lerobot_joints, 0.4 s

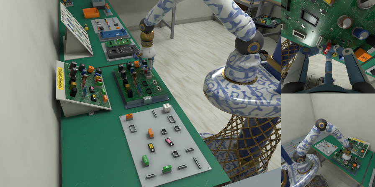R joints 10 39 -24 104 24 44 33, 465 -215 59, -1 4 -100, 16 -99 -4, 4, tips 0 -14 145, 5 5 144, -6 6 143. Torso joints 535. Base. Camera 632 792 697, -10 -78 -62, -99 14 -2
{"j1.pos": 10.2, "j2.pos": 39.3, "j3.pos": -24.4, "j4.pos": 103.7, "j5.pos": 24.5, "j6.pos": 43.7, "j7.pos": 32.8, "grip.pos": 3, "thumb_x.pos": 0.0, "thumb_y.pos": -13.9, "thumb_z.pos": 145.5, "index_x.pos": 5.1, "index_y.pos": 5.5, "index_z.pos": 143.8, "middle_x.pos": -5.8, "middle_y.pos": 5.5, "middle_z.pos": 143.3, "t1.pos": 535.1, "forward.pos": 0.0, "left.pos": 0.0, "turn_left.pos": 0.0}

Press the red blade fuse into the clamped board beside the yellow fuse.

{"j1.pos": 10.4, "j2.pos": 39.9, "j3.pos": -24.0, "j4.pos": 103.7, "j5.pos": 24.8, "j6.pos": 43.1, "j7.pos": 32.5, "grip.pos": 20, "thumb_x.pos": 0.0, "thumb_y.pos": 16.1, "thumb_z.pos": 125.5, "index_x.pos": -24.9, "index_y.pos": -14.5, "index_z.pos": 113.3, "middle_x.pos": 23.7, "middle_y.pos": -13.5, "middle_z.pos": 114.3, "t1.pos": 535.1, "forward.pos": 0.1, "left.pos": 0.1, "turn_left.pos": 0.0}
